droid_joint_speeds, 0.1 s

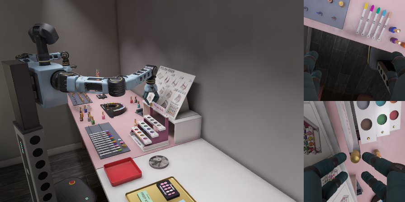R joints 82 56 -74 71 -94 94 43, 556 -389 971, 4 7 -100, -87 49 -1, 24, tips 18 -20 131, 19 20 131, -19 19 131, -19 -19 131. L joints 44 101 -36 119 -79 94 -68, 356 421 1016, 0 0 -100, 0 -100 0, 112, tips 19 66 131, 19 -66 131, -19 -66 131, -19 66 131. Torso joints 683. Base. Camera -388 -1362 1458, 66 67 -33, 71 -70 -1

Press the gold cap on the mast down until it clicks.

[0.08, -0.02, 0.02, -0.01, 0.01, 0.10, 0.01, 0.79, 0.000, 0.000, 0.000, 0.000, 0.000, 0.000, 0.000, 0.000, 0.000, 0.000, 0.000, 0.000, 0.00, 0.00, 0.00, 0.00, 0.00, 0.00, 0.00, 0.00, 0.000, 0.000, 0.000, 0.000, 0.000, 0.000, 0.000, 0.000, 0.000, 0.000, 0.000, 0.000, 0.000, 0.000, 0.000, 0.00]
